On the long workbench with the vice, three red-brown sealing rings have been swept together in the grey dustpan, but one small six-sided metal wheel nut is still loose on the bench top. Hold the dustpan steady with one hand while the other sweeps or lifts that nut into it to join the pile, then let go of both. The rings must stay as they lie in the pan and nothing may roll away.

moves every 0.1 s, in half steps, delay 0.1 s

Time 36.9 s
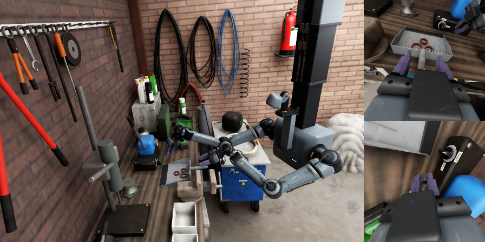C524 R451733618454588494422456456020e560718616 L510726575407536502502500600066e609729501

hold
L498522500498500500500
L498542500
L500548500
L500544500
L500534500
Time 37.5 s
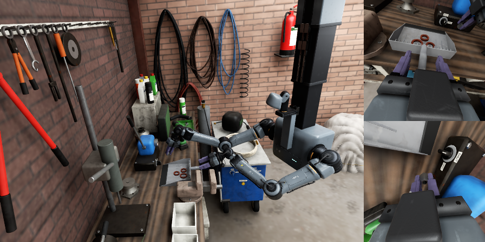C524 R451733618454588494422456456020e560718616 L509733575407536501502500600066e610730500

L500522500
hold
hold
L500500500500500500460
L500500500500500500460
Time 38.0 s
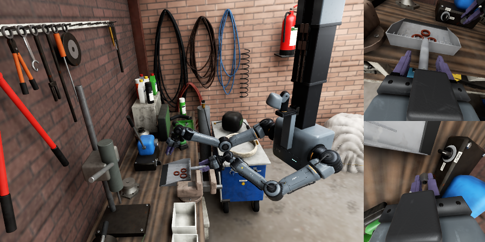C524 R451733618454588494422456456020e560718616 L509738575407536501502500600066e611731500

L500500500500500500460
L500500500500500500460
L500500502500500500460
L500500502500500500468
hold
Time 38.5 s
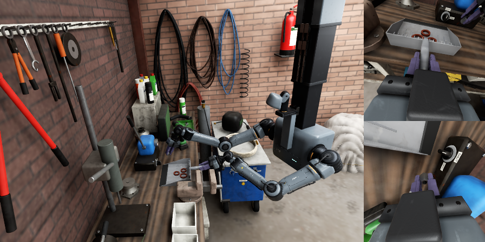C524 R451733618454588494422456456020e560718616 L509738575407536501502500600026e611731500

L500500500
hold
hold
R511500480503500492500
R524502458505500481500
R534502441509498475500
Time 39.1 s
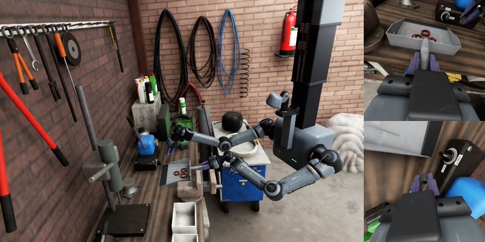C524 R453733615458590495420460456020e560718615 L509738575407536501502500600026e611731500

R539504432508498471500
R540502428508498469500
R543506429509498466500
R540520436509500466500
R535534445510500470500
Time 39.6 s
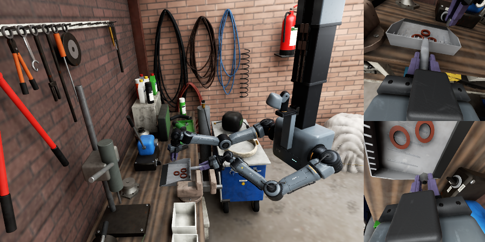C524 R464734597485599503413488452020e558708608 L509738575407536501502500600026e611731500

R523540464505498481500
R512542482
R505534493
R502524498
hold
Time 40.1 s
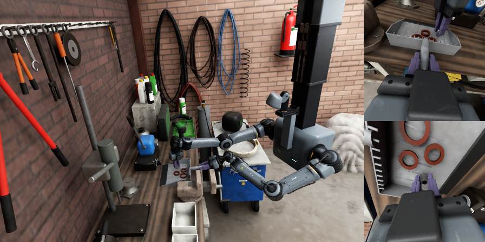C524 R468744590496600506412500452020e558705603 L509738575407536502502500600026e611732500

hold
hold
R500500500500500500512
hold
hold
hold
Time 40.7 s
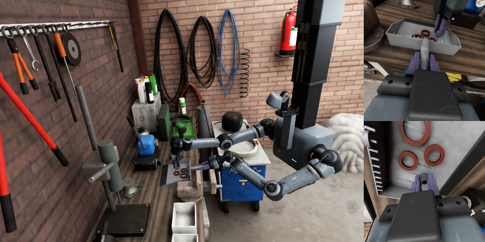C524 R468745590496600506412500452026e558705603 L509738575407536501502500600026e611731500

hold
hold
R500492500 L500500500500500500540
R500476500
R500454500
R500432500
